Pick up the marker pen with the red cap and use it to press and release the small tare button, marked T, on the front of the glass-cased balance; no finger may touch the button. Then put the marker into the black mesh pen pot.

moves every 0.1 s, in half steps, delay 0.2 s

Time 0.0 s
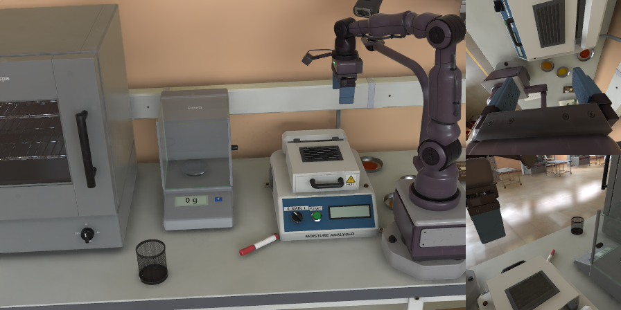C528 R573688672500600500496500600094e621626616

hold
R494504494
R485510488501496497495
R473522477502492496500
R459536467501490494496
R448548458502488492500
R442556452503486491496
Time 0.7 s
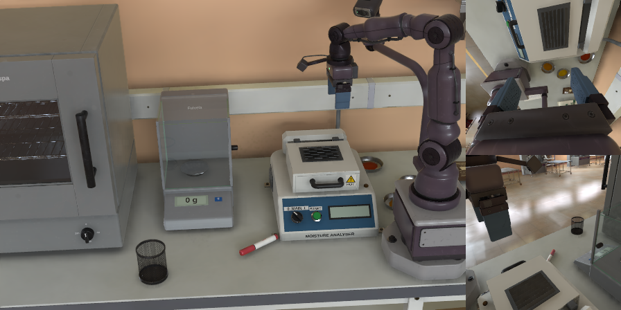C528 R567693668503600501491499600085e619626617

R441560450504486492500
R442564452503486491495
R443566454503486491500
R441566455502484492496
R443566454502484492500
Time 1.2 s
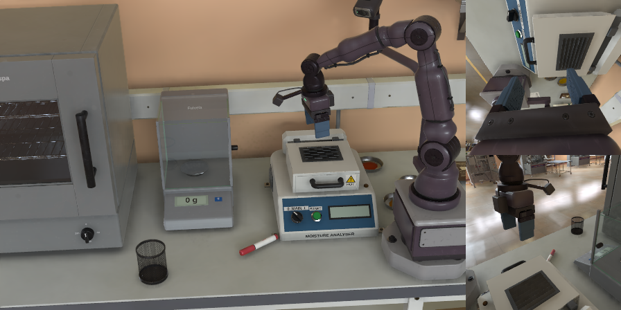C528 R551710654512599505478498598076e606629623

R443568454504486492496
R444570455504486492500
R445570457502484492495
R445570457502484492500
R444570455503486491496
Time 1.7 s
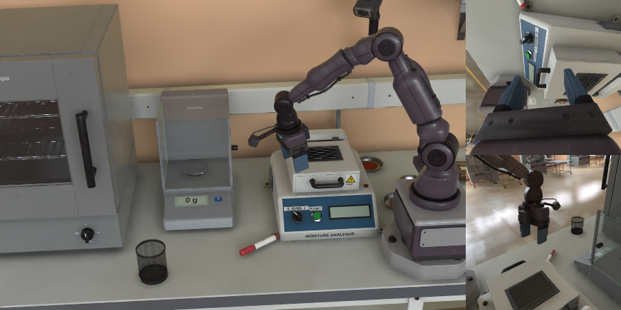C528 R535729642519598510464498593063e586638626

R447570456504486492500
R447570456504486492496
R445570457502484492500
R445570457502484492496
R448564458503486493500
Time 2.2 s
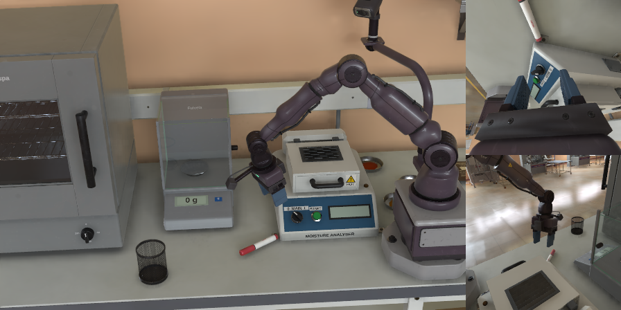C528 R520749630526595517451499587055e566655623

R451558463503488493500
R462546472503490493500
R476530482502494496500
R487514492500496500500
R494506494
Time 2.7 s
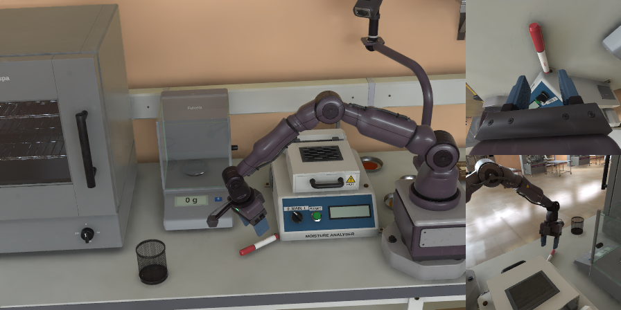C528 R509763621531593522442500582051e555673616

hold
R498500501500500500500
R498500501
hold
R500500500500500500496
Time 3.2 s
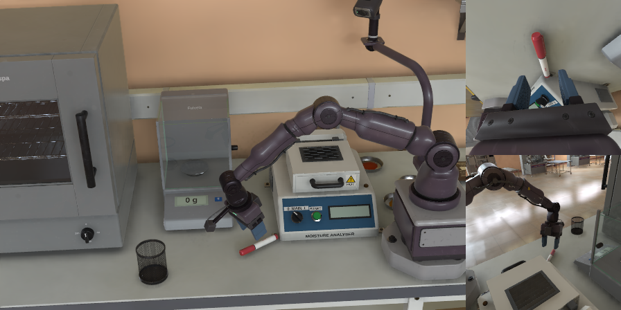C528 R508764620530593522441500581051e554675616

R499506498
R495516496500500500494
R489530495
R485544491500500500496
R486548490
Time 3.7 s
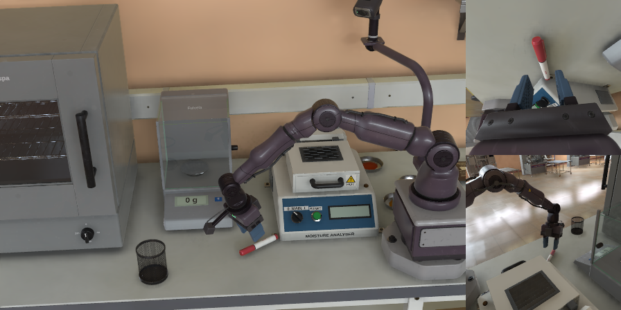C528 R507767619530593522441500581041e553678615

R489542491
R492530496
R494518499
R497510499
hold
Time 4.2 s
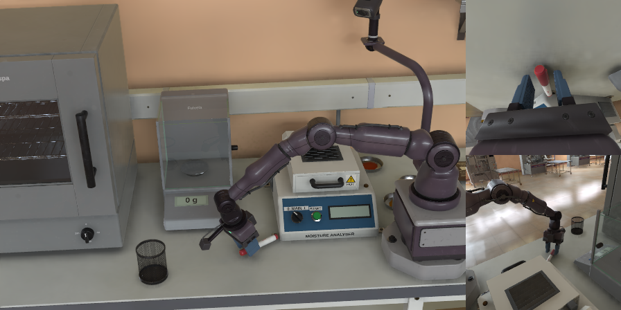C528 R504777618530593522441500581037e550688614

hold
R500498500500500500463
hold
R500500500
hold
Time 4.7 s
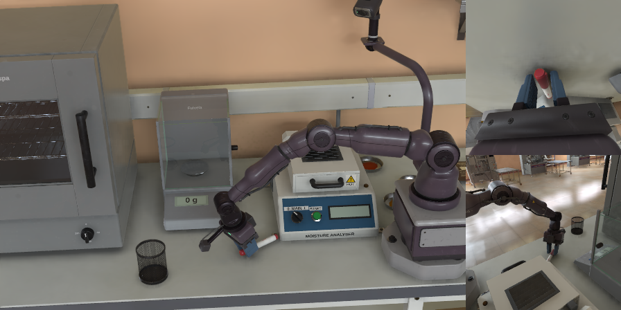C528 R504777618530593522441500581018e550689614

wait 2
R497494499
R494486499499500503500
R488474500500498507500
R483464504498498511500
R476456511494498520500
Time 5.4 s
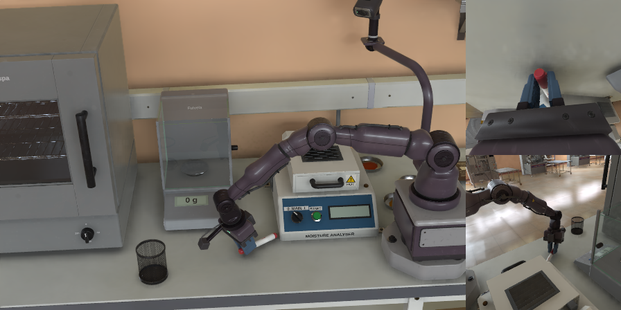C528 R503774617528593522441499581017e551686614

R473452518494498528500
R472448523495498532500
R472448526493498533500
R473450525492498534500
R474454526493498536500
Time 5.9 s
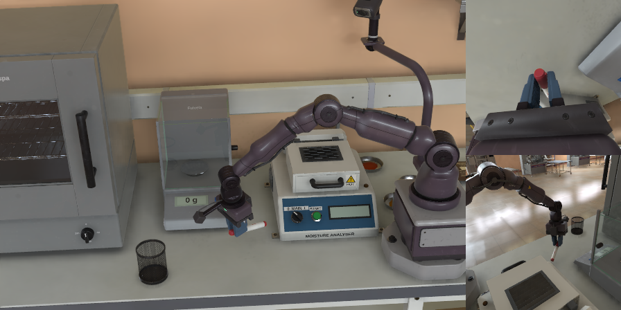C528 R496761623502598517441488580017e556670619

R475454528494498535500
R477456530494498535500
R479460530494498535500
R479462530492498534500
R479464530492498534500
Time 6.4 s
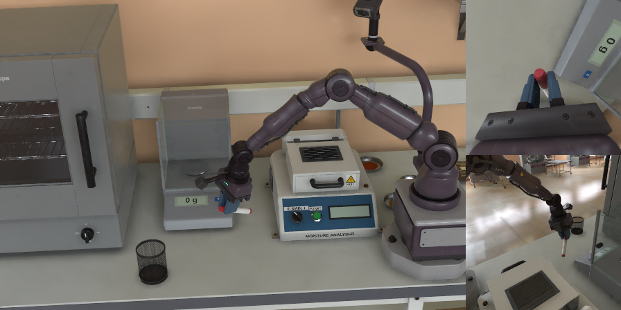C528 R489749630469595511446473580017e564658625

R480466532494498535500
R483470533494498535500
R483472533493496536500
R484478534493498536500
R485482536494498535500
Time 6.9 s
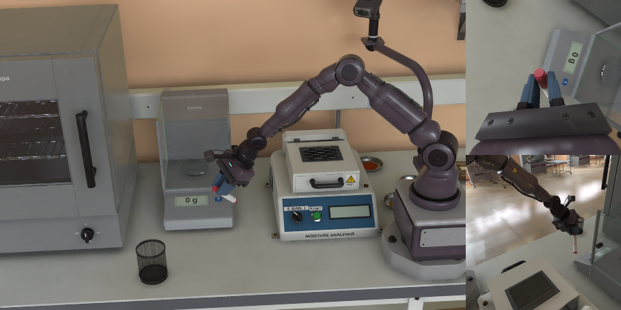C528 R484740639439580503455462581017e571653634

R489488534494498530500
R491492530494498528500
R493494522497498521500
R496496512496500512500
R497498507497500507500
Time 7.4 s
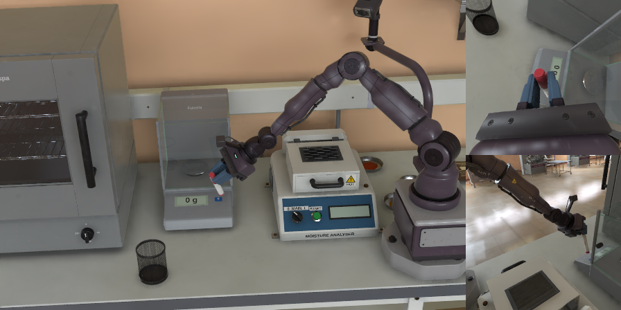C528 R481737647420560499465455582017e575656646

hold
hold
hold
R501506504
R502514506
R501522509
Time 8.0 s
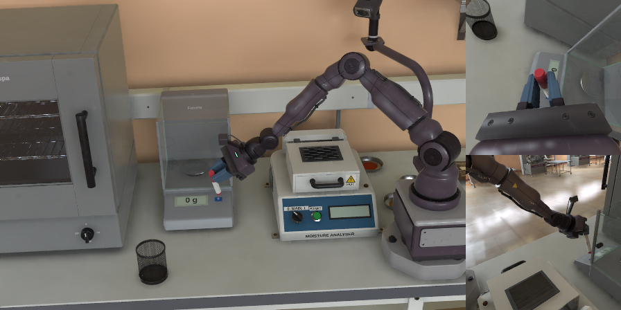C528 R481737649418558498466455583017e575657648

R500524512
R502522511
R502516506
R502514506
R503512508
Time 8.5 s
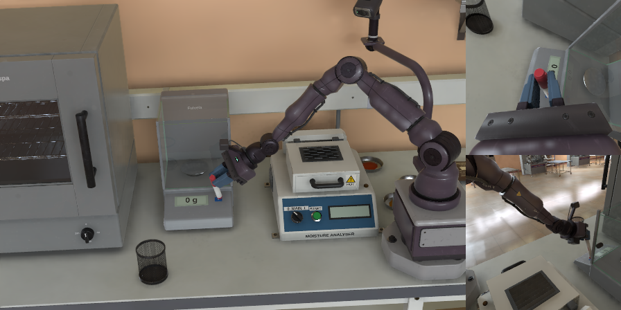C528 R481742651418558498466455583017e574661650

R503512508
R503514508
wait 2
R502510506
R501506502
R494494494
R487482484497502499500
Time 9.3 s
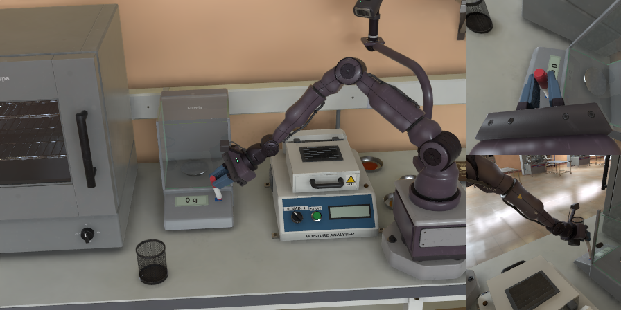C528 R481743651418557498466455583017e574662651

R470470469493504500500
R455464458488508500500
R443466446487510502500
R435468442484510501500
R432472437482512502500
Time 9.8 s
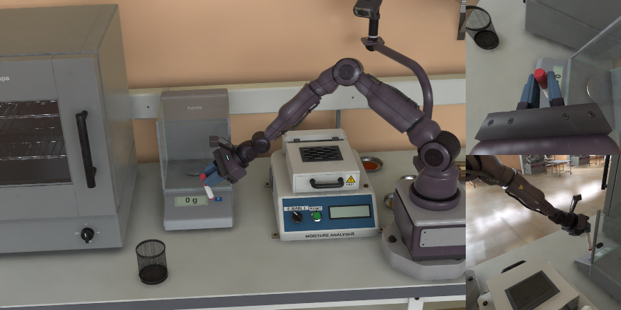C528 R471736642418557498471462588017e569660642

R435474435482512502500
R438476431482512502500
R439478430482512502500
R442484426481512503500
R445486424479512502500
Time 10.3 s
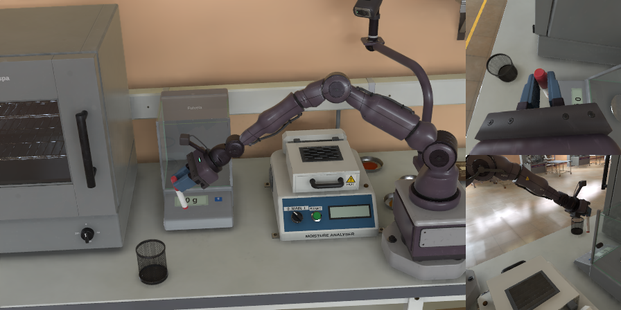C528 R454729624417556497482477596017e560665626

R448492422481512500500
R453496421482512502500
R459500424482512502500
R468504430485510503500
R479504449489506502500
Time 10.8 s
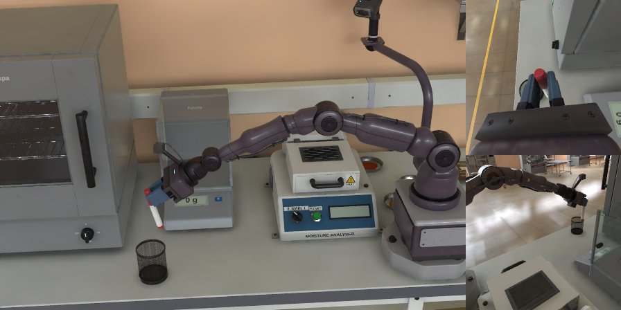C528 R440727603416554497493495600017e553679607

R489504469494504502500
R496502486496502501500
R498502494
hold
hold
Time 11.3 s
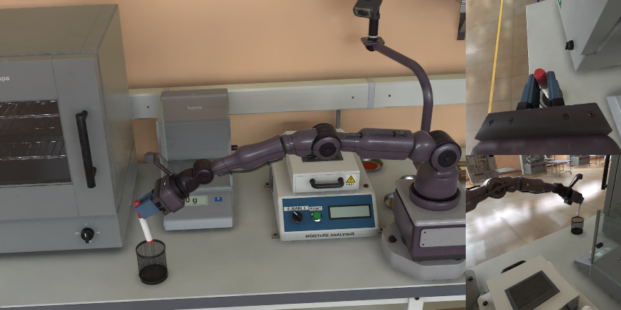C528 R437728594415553497497501600017e551687601

hold
R500510500
R500522500
R503538501
R503552501
R503560501
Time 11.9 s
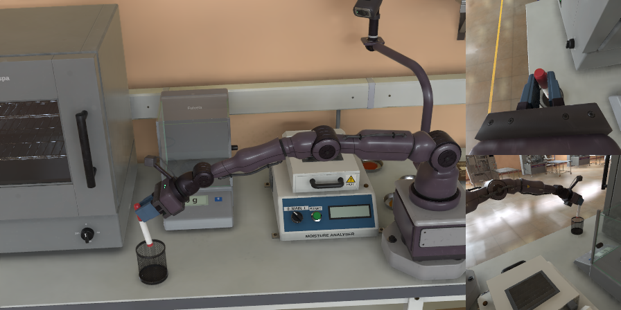C528 R437732594415553497497501600017e551689601

R504562499
R506560501
R504556499
R503546501
R503534501
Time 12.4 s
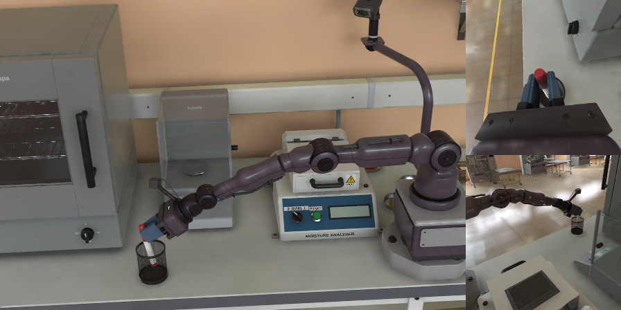C528 R438749594415553497497501600017e550698601

R501520502
R500510500
hold
hold
R500500500
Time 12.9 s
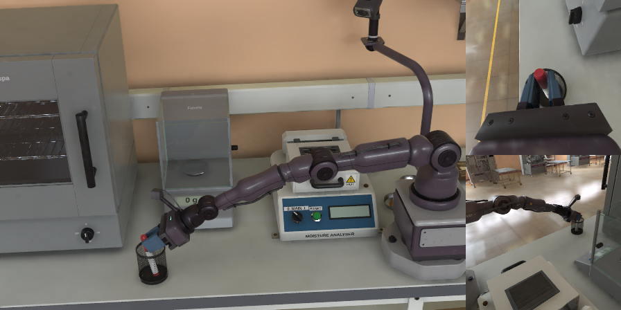C528 R438754594415553497497501600017e550703601

hold
R500500500500502500513
hold
hold
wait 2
R504492499
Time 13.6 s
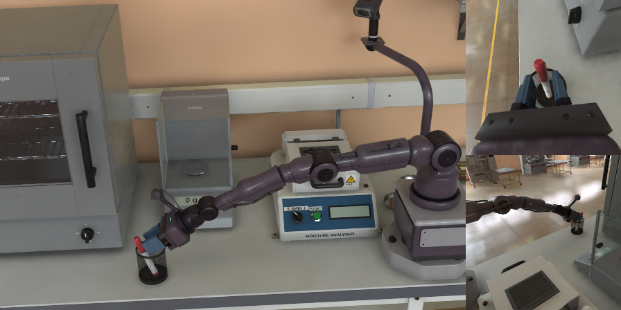C528 R438754594415553497498501600030e550703601

R507482500500500500506
R514466500
R523454502500500500521
R529436500
R532426501500500500526
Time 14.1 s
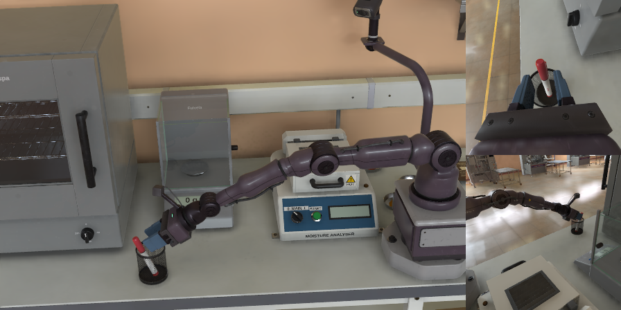C528 R441749594415553497498501600047e551690600

R533424502
R532432501499500498515
R523448499
R514466500
R506484501
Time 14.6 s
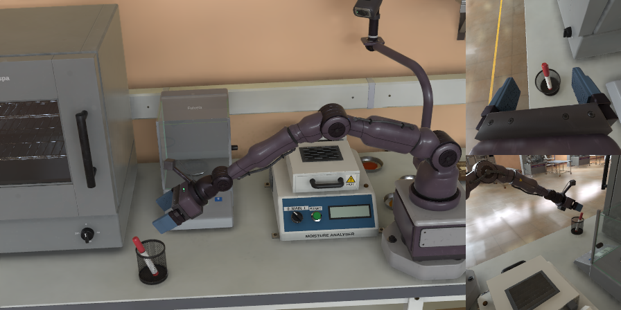C528 R449730595415553497498502600094e558668599

hold
hold
hold
hold
hold
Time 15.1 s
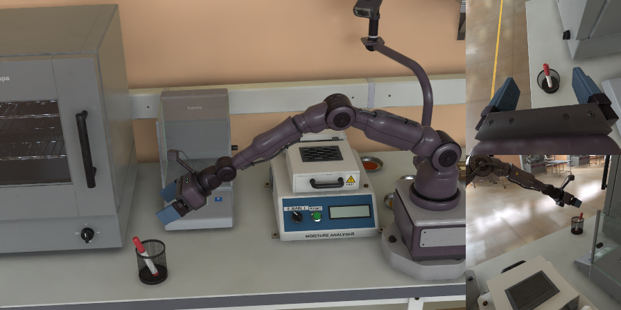C528 R451727595415553497498502600094e559667600

hold
hold
hold
hold
hold
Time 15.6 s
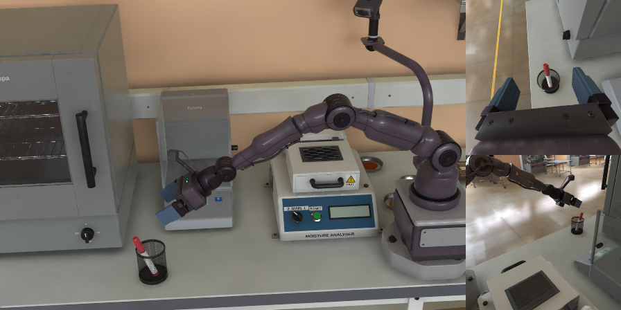C528 R451727595415553497498502600094e559667600

done
